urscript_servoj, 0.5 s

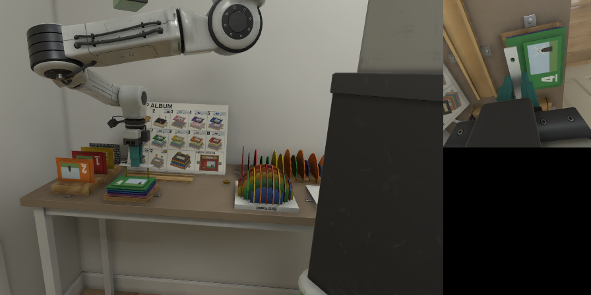R joints -72 81 111 104 -76 -72 87, 712 132 73, 0 0 -100, -84 55 0, 17. Torso joints 488. Base. Camera -217 330 372, 84 -49 -25, -49 -87 4
servoj([-1.2523, 1.4158, 1.9442, 1.8083, -1.3183, -1.2524, 1.5261])
rq_move(208)
set_torso([0.488])
set_base([0.000, 0.000, 0.0000])

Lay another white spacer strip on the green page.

servoj([-1.2480, 1.3934, 1.9598, 1.7888, -1.2970, -1.2393, 1.5302])
rq_move(227)
set_base([0.000, 0.000, -0.0001])
